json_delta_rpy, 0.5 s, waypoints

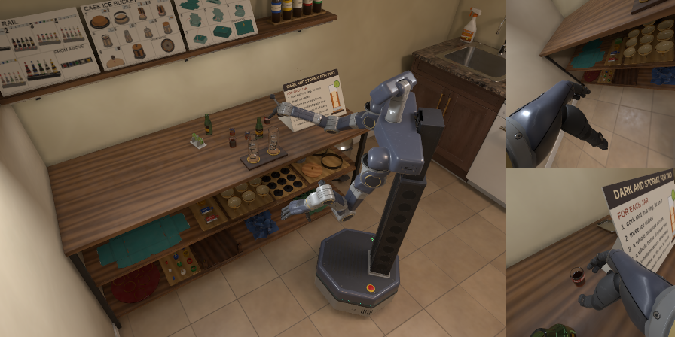R 660 -424 118, 63 -19 -75, -28 -96 1, 56, tips 15 11 124, 23 82 125, 6 82 125, -10 40 66, -22 39 59. L 379 312 63, 0 -4 -100, -100 4 -1, 96, tips 15 12 123, 21 -106 124, 4 -106 125, -13 -107 122, -28 -104 102. Base. Camera 263 1383 1328, 21 -71 -67, -97 -26 -3

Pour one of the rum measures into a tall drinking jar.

{"right": {"position": {"x": 7.3, "y": -36.7, "z": -30.8}, "rotation": {"roll": 0.0, "pitch": -0.9, "yaw": -9.0}, "thumb": {"thumb_x": 0.1, "thumb_y": -0.2, "thumb_z": 0.0}, "index": {"index_x": 0.0, "index_y": 0.6, "index_z": 0.0}, "middle": {"middle_x": 0.0, "middle_y": 0.4, "middle_z": -0.2}, "little": {"little_x": -0.2, "little_y": 0.0, "little_z": -0.2}}, "left": {"position": {"x": 0.1, "y": -0.1, "z": -0.2}}}
